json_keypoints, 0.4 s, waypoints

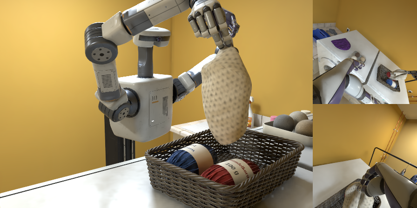R 604 -426 1635, 47 -9 -88, 28 -93 25, 2, tips 21 31 127, 21 49 122, 4 47 119, -10 40 66, -21 39 60. L 362 92 1700, 17 -89 -42, -90 -31 30, 96, tips 15 12 123, 21 -106 124, 4 -106 125, -13 -107 122, -28 -104 102. Camera 879 -1078 1651, -57 79 -22, 81 58 1
{"right": {"points": [546.9, -415.2, 1739.7, 600.8, -416.1, 1631.9, 606.8, -436.4, 1637.4], "thumb": [21.4, 31.0, 126.7], "index": [20.8, 48.9, 121.5], "middle": [4.3, 47.0, 118.5], "ring": [-9.7, 40.4, 66.3], "little": [-21.0, 38.7, 59.9]}, "left": {"points": [341.6, 199.3, 1750.2, 309.2, 74.4, 1716.9, 414.0, 110.3, 1682.4], "thumb": [15.0, 12.0, 123.1], "index": [21.1, -105.6, 124.2], "middle": [4.0, -106.2, 125.3], "ring": [-12.6, -106.9, 121.5], "little": [-28.2, -104.4, 102.2]}}

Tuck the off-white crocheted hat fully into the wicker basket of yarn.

{"right": {"points": [568.7, -373.3, 1684.4, 622.7, -374.5, 1576.7, 628.8, -392.8, 1581.9], "thumb": [20.2, 38.5, 125.1], "index": [20.6, 45.6, 120.0], "middle": [4.4, 46.3, 118.2], "ring": [-9.8, 40.7, 66.4], "little": [-20.8, 38.6, 59.9]}, "left": {"points": [341.4, 199.8, 1749.9, 309.0, 74.9, 1716.8, 413.7, 110.7, 1682.2]}}
